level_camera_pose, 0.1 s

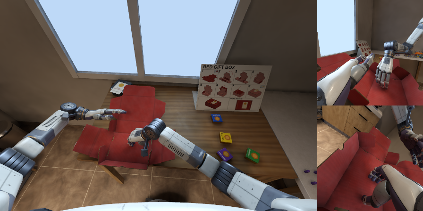R -110 690 295, 4 100 -1, -96 4 26, 53, tips 15 13 125, 21 83 126, 4 80 125, -13 80 122, -28 82 110. L -246 594 360, 64 63 -44, -76 40 -52, 32, tips 67 -95 79, 26 -140 101, 4 -145 111, -17 -138 104, -38 -116 93. Base. Head 0 50. Camera 709, 0 76 64, 100 0 0
R472672324504600499404504526053t500500500i500500500m500500500r500500500l500500500 L439648340564563456424540448032t500500500i500500500m500500500r500500500l500500500 B500500500 E500500

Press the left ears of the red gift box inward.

R473675323507600498404507526055i500503500m500502500 L438649340564563456424540448030t492492495i501496495m500493492r500494494l499496496
